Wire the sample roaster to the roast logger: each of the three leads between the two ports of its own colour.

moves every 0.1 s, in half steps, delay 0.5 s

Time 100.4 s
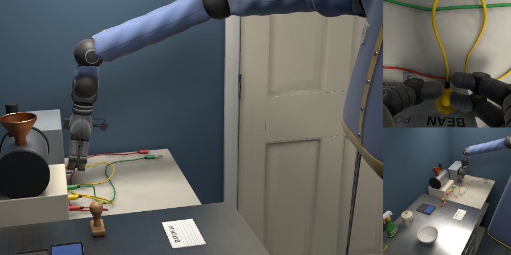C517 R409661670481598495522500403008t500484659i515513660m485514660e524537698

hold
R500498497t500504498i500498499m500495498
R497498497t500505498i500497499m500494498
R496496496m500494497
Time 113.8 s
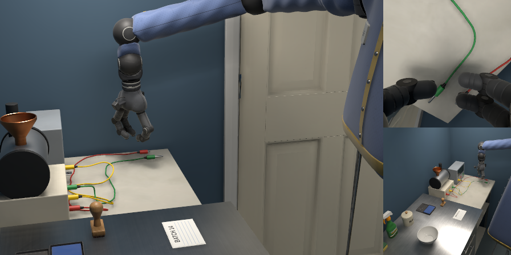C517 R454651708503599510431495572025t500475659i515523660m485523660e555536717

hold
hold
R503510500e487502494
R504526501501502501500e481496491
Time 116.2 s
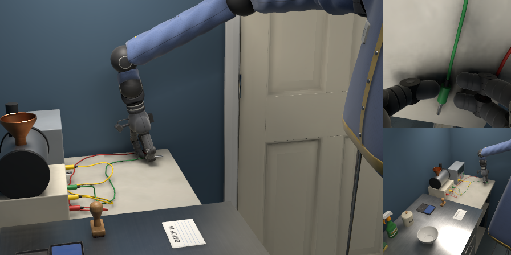C517 R462672717517598508461499592017t500480659i515520659m485519660e543536711

Rt500500499i500496500m500499499
Rt500499499i500499500m500500499
Rt500508495i500495497m500493496
Rt500516490i500489494m500487493
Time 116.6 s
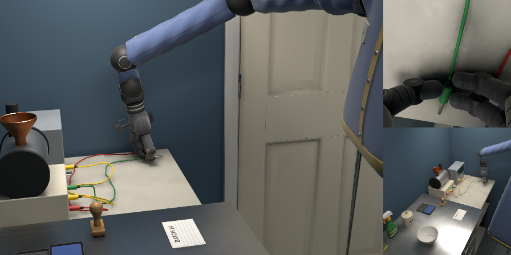C517 R462672717517598508461500592010t500483659i515516659m485514660e544536711

Rt500521486i500485491m500482490
hold
Rm500481489
Rt500521485i500486492
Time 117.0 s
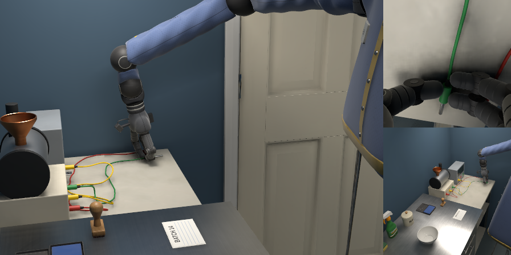C517 R462672717517598508461500592007t500483659i515513660m485512660e543536711

hold
R501494499
R501488499
R501478499
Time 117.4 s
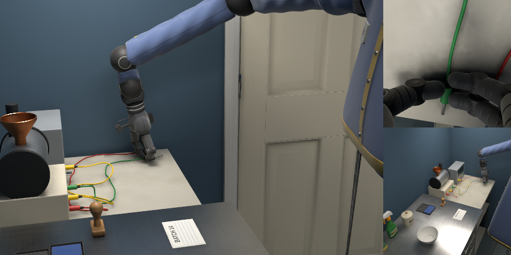C517 R462672717517598508461500592004t500485659i515510658m485513661e543536711

R497464497499490501500e501484501
R490452494499478504500e502476504
R477446490501454511500e516472512
R465452488502434518500e532472518
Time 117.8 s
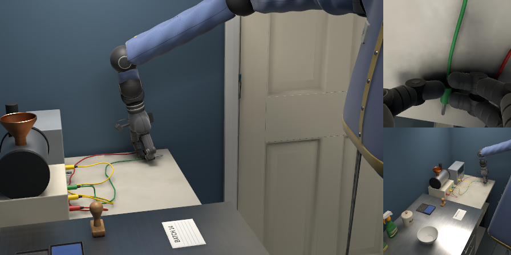C517 R462672717517598508461500592004t500485659i515510658m485513661e543536711

R461462487508420524500
R458472484516414527500
R459482485523414526500
R459488485528414522500
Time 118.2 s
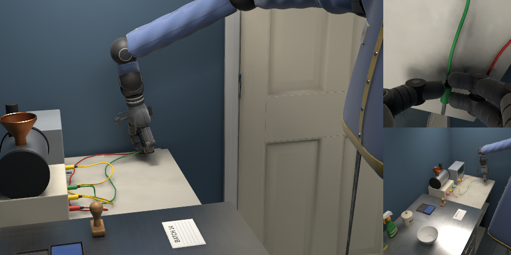C517 R461666717515599508455500589004t500485659i515510658m485513661e545532713

R459492485531414517500e529494512
R458494487535412509500
R455494487533412500500
R455496487529412491500
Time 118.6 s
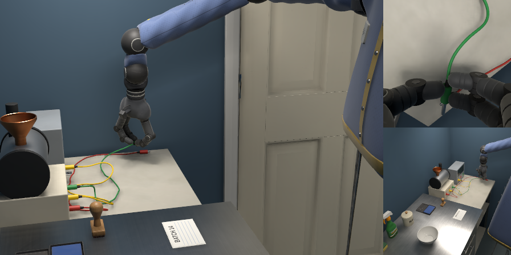C517 R451658715489598518413482545004t500485659i515510658m485513661e555527718

R453498490523412483500e465494485
R453500490518412476500e446488476
R450498490512412471500e427482467
R451500489508414470500e414486458
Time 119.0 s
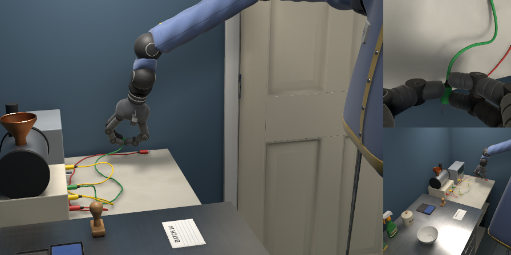C517 R441657712467591526406471480004t500485659i515510658m485513661e561525720

R447502490503412470500e401488449
R444504490500412473500
R446506489499424480500
R450508487501436487500e425548446
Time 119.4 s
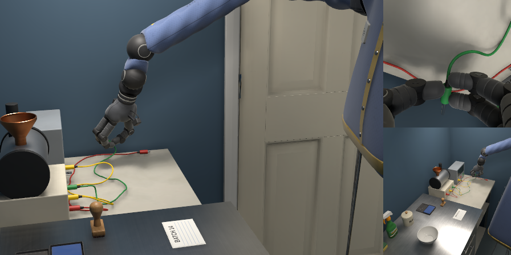C517 R431657710465592518436491424004t500485659i515510658m485513661e555523718

R460510488501454496500
R473512492501472499500
R484502497501488501500
hold
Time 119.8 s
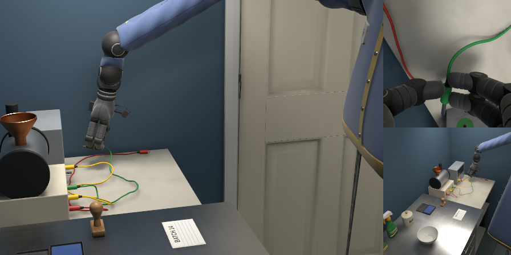C517 R419659708479598501492500400004t500485659i515510658m485513661e536520708

R504496498501500501500
hold
R501496499
R499496499500498500500
